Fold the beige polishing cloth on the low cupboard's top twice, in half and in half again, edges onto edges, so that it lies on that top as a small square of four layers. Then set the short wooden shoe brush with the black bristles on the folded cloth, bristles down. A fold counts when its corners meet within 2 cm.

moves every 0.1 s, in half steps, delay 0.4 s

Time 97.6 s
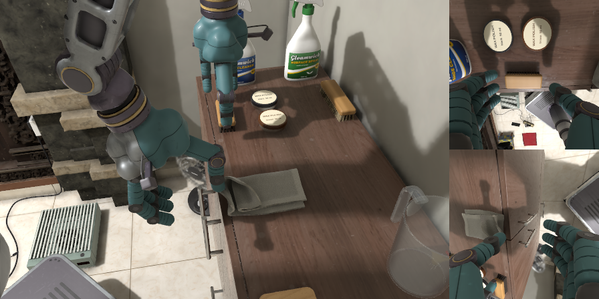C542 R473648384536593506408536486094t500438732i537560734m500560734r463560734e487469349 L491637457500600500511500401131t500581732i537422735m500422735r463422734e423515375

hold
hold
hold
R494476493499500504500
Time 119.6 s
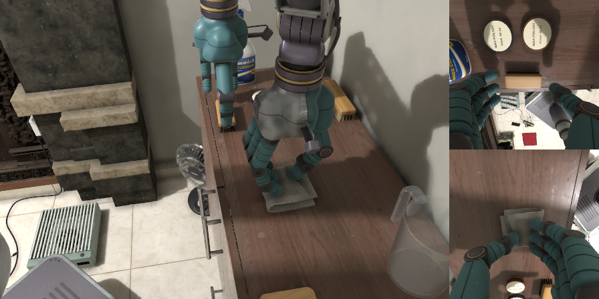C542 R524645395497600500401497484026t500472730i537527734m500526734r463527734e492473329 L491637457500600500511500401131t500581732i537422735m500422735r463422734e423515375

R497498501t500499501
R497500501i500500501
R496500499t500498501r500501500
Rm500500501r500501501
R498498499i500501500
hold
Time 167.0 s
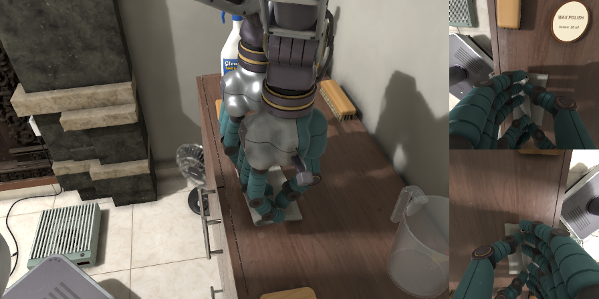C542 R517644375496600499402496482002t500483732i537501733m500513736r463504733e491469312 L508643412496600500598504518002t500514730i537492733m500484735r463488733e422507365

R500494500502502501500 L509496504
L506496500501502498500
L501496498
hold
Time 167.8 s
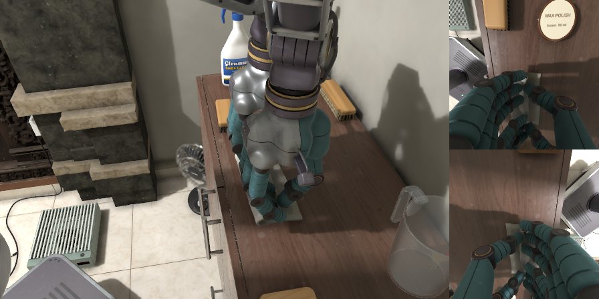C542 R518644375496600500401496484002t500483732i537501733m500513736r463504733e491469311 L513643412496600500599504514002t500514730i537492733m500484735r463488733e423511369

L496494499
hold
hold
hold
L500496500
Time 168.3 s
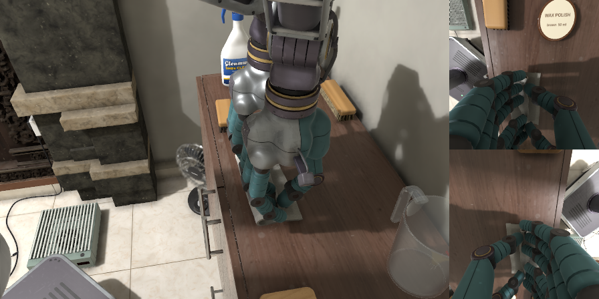C542 R518644375496600500401496484002t500483732i537501733m500513736r463504733e491469311 L513643412497600500599503514002t500514730i537492733m500484735r463488733e422510368

L502496501
L502496501
hold
hold
hold
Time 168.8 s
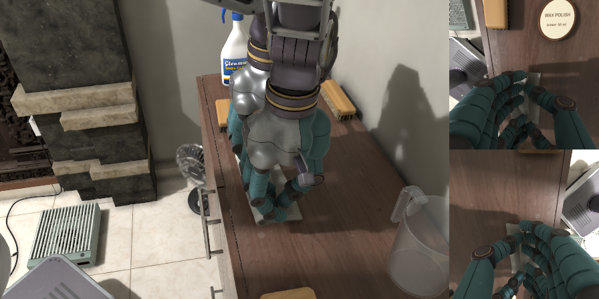C542 R518644375496600500401496484002t500483732i537501733m500513736r463504733e491469311 L513643412497600500599503514002t500514730i537492733m500484735r463488733e422510368

hold
L496496499
Rt500503498i500506501m500496497r500505501 Lt500500499i500496500m500503498r500497500
Rt500496499i500516502m500505498r500514501 Lt500507501i500489502m500496500r500491501
Rt500490500i500522502m500511498r500519501 Lt500512502i500485502m500492500r500488501
Rt500489501i500518501m500511499r500515501 Lt500512502i500488501m500491500
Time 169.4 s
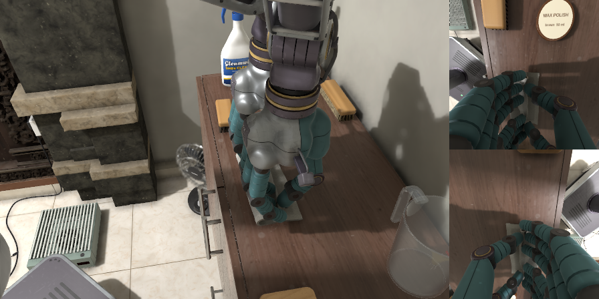C542 R518644375496600500401496484002t500483732i537501733m500513736r463504733e491469311 L514643412497600500599503514002t500514730i537492733m500484735r463488733e423511369

Li500493500m500494500
Rm500503500 Lm500498500
Rt500499500 Lt500501500r500499500
hold
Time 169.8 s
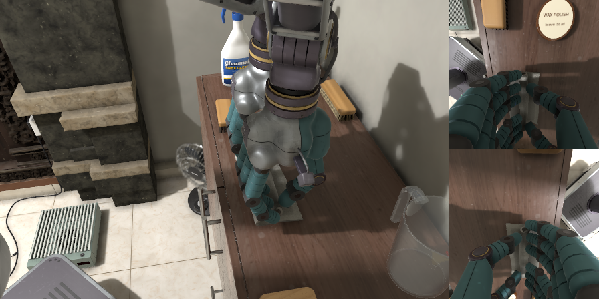C542 R518644375496600500401496484009t500480731i537514734m500518734r463516734e491469311 L514643412497600500599503514011t500520731i537482734m500481734r463481734e423511369

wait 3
R498494499 L498494499
R504486501500500496500 L504486501499498497500
R510476502500500494500 L507476503500498496500
R506468502500500494500 L504468501500498494500
R498464499500500494500 L498466499500498494500
R490468498 L491466496
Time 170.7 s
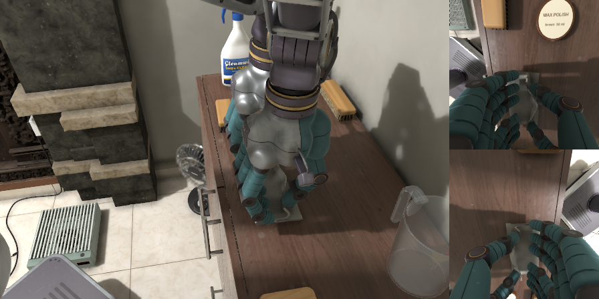C542 R518644375496600500401496484024t500473732i537525734m500525734r463524735e491469311 L514643412497600500599503514024t500527732i537476734m500475734r463476734e423511369

R487472499501500498500 L488470497501500496500
R489484500 L489482500
L494492500
hold
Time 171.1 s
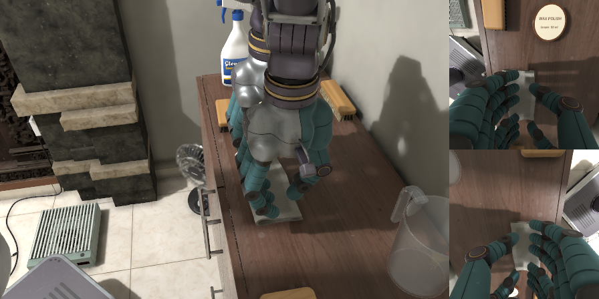C542 R520639376500600500401500484024t500473732i537525734m500525734r463524735e488464312 L516638412500600499599500515024t500527732i537476734m500475734r463476734e422506368

hold
R496494500 L490492515499508502500
R494492504499498497500 L481486531500516500500
R493492508 L474480548500524500500e500492526
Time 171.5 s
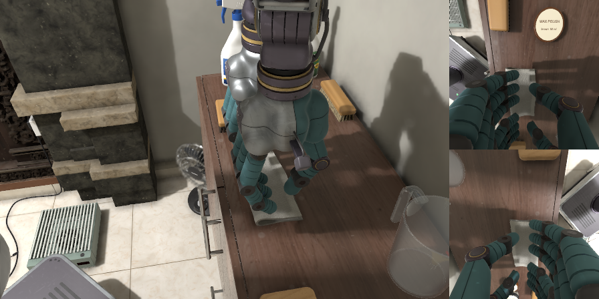C542 R518635375502600501401502484024t500473732i537525734m500525734r463524735e487460311 L514634412503600500599497515024t500527732i537476734m500475734r463476734e421500365

R492492510500496500500 L471478555500532500500
R493494506 L467480560501534503500
R494496509500498500500 L469484556501534503500
R495496513500498500500 L476488544502534501500
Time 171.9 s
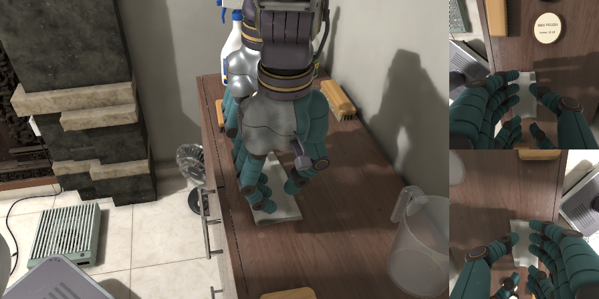C542 R518635376502600500401502484024t500473732i537525734m500525734r463524735e486460312 L513633415502600500600498510024t500527732i537476734m500475734r463476734e421499367

R494496515500498500500 L479494535500534500500
R494498515 L482496527501534503500
R496498516499500502500 L482496527501534503500
R497498518 L482496527500534500500
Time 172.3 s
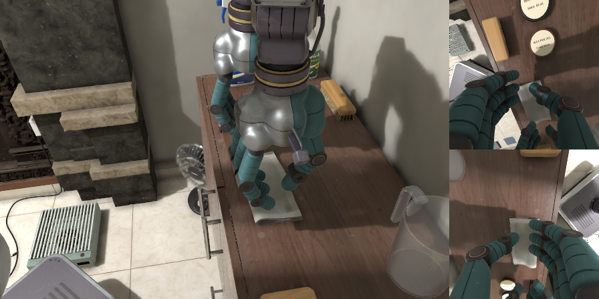C542 R517634378502600500402502482024t500473732i537525734m500525734r463524735e487460313 L507630426501600500599499488024t500527732i537475734m500475734r463475734e420494373

R496500520499500502500 L482498529500536500500
R493500519 L482498527500534500500e501508524
R495500517501500503500 L482498527500534500500
R497500518 L482498527500534500500
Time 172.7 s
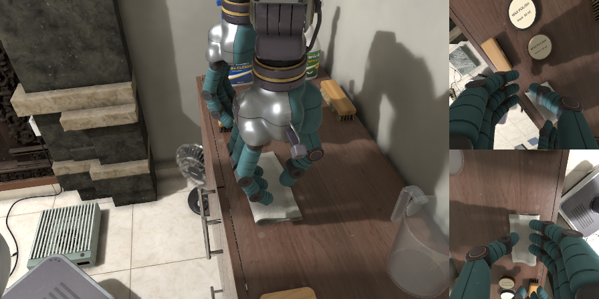C542 R517634381501600500402501481024t500473732i537525734m500525734r463524735e487461315 L503630435501600500591500459024t500527732i537476734m500475734r463475734e419491379

R498500516 L482498527501534503500
R496500516500500500500 L482498529501534503500
R496498516 L482496527500534500500
R497498514500500500500 L482498527500534500500
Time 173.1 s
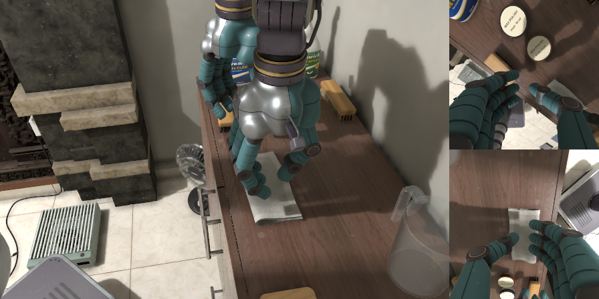C542 R516635386499600499402499481024t500473732i537525734m500525734r463524735e489464317 L500630441501600500576499436024t500527732i537475734m500475734r463475734e419489384

R497498512499500502500 L482498527500534500500
R498498510 L485498526500534500500
R496498509 L484498530500534500500
R496498509 L482498527500534500500
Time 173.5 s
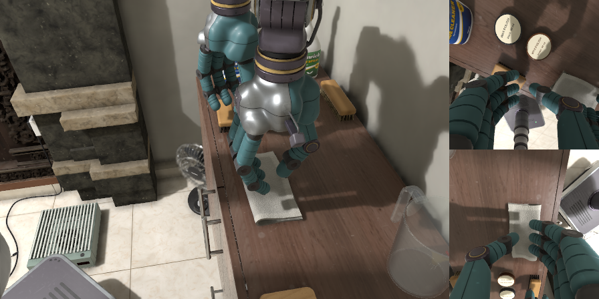C542 R516636389498600499402498481024t500473732i537525734m500525734r463524735e490466319 L497631447500600500557500418024t500527732i537476734m500475734r463475734e417488390

R497498507 L483498526500530500500
R498498506 L485498520500524500500
R496496505 L490496513500516500500
R497496503 L493496506502508501500
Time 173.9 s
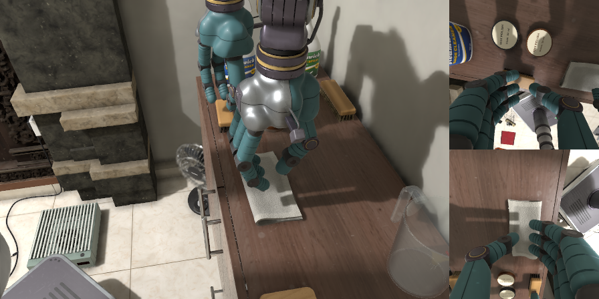C542 R516636391497600499402497481024t500473732i537525734m500525734r463524735e490467321 L495631453500600501536500407024t500527732i537475734m500475734r463475734e416486396

hold
L496496499500500500500
hold
hold
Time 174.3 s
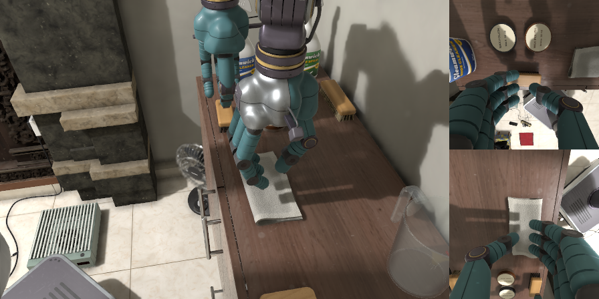C542 R516637393497600499402497481024t500473732i537525734m500525734r463524735e491468322 L492632458500600500514500401024t500527732i537475734m500475734r463475734e415485401

hold
hold
hold
R497494497
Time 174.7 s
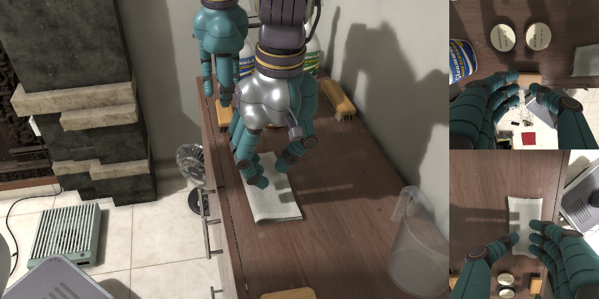C542 R516637393497600499402497481024t500473732i537525734m500525734r463524735e491468322 L492631459500600501513501401024t500527732i537475734m500475734r463475734e414485401

hold
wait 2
R497512501499500502500
R497528503
R497534503502498501500
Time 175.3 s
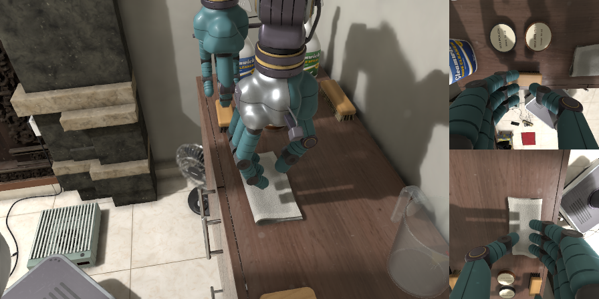C542 R516637393497600499402497481024t500473732i537525734m500525734r463524735e491468322 L492631459500600501513501401024t500527732i537475734m500475734r463475734e415485401

R497528503
R498518499
R496514500
R496512499
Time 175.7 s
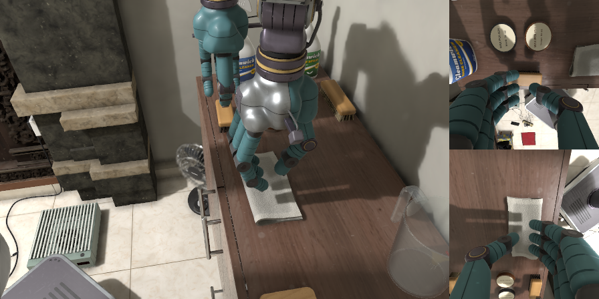C542 R516640393496600499402496481024t500473732i537525734m500525734r463524735e492471323 L492631459500600501513501401024t500527732i537475734m500475734r463475734e414485401

R498512499500500500500
R498506499
hold
hold
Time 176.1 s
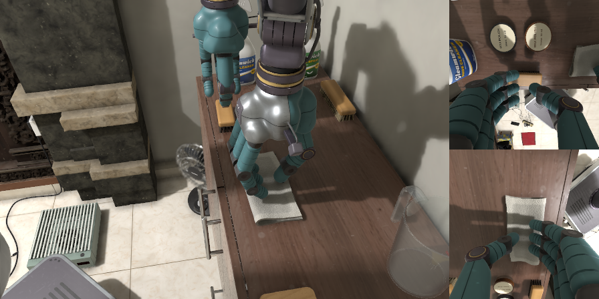C542 R516645394496600500402496480024t500473732i537525734m500525734r463524735e494474324 L492631459500600501513501401024t500527732i537475734m500475734r463475734e415485401

R494498498500508500500
R493498497500518500500
R489498496500528500500
R485498494500532500500
